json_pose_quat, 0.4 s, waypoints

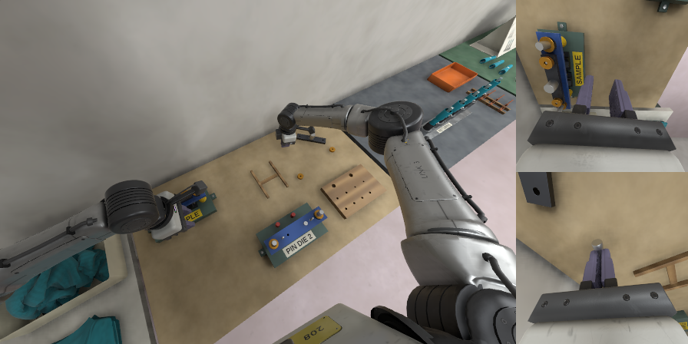R 614 -344 50, 0 -4 -100, -96 27 -1, 4. L 392 114 225, 0 -17 -98, -100 0 0, 28. Base. Head -24 62. Camera 218 -26 701, 42 -19 -89, -41 -91 0
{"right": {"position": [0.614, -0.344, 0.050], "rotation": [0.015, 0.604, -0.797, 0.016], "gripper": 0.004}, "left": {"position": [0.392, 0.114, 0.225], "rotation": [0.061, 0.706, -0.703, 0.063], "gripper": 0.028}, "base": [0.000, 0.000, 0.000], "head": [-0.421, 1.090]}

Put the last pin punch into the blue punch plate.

{"right": {"position": [0.584, -0.296, 0.092], "rotation": [0.047, 0.796, -0.601, 0.062], "gripper": 0.000}, "left": {"position": [0.416, 0.052, 0.254], "rotation": [0.217, 0.674, -0.672, 0.217]}}
